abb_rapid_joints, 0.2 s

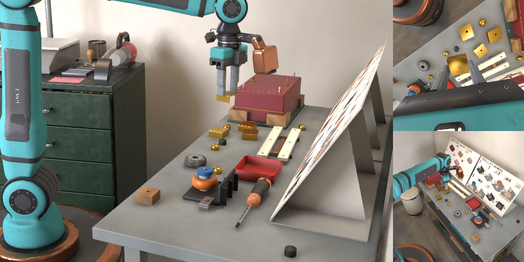R joints -45 -2 102 0 80 40, 469 402 960, 0 -1 -100, -9 100 -1, 44. Camera 1404 -650 1329, -67 67 -33, 70 71 1
MoveAbsJ [-44.7,-2.1,102.1,-0.4,80.0,39.5], vmax, fine, tool0;
g_MoveTo 44.3;

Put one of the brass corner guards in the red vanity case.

MoveAbsJ [-52.4,0.4,99.0,0.1,80.3,40.1], vmax, fine, tool0;
g_MoveTo 34.2;
